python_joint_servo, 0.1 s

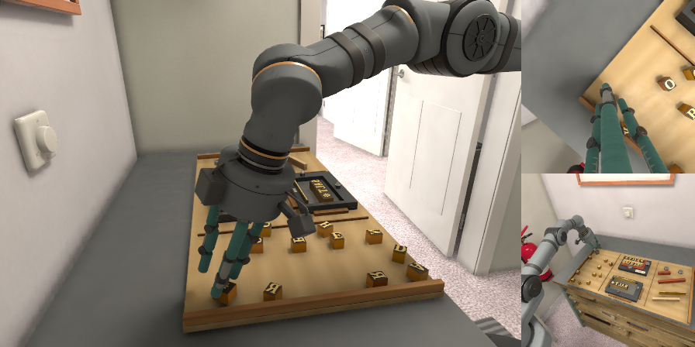R joints -29 4 74 36 -32 64 7, 764 285 856, 34 -6 -94, 12 -99 11, 41. Torso joints 755. Base. Camera 653 690 1182, 10 -92 -37, -100 -9 -3
arm.servo_j([-0.514, 0.064, 1.291, 0.622, -0.552, 1.111, 0.126])
arm.gripper.move(0.041)
torso.move(0.755)
base.move(0.000, 0.000, 0.000)

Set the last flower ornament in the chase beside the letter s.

arm.servo_j([-0.513, 0.065, 1.304, 0.624, -0.548, 1.092, 0.131])
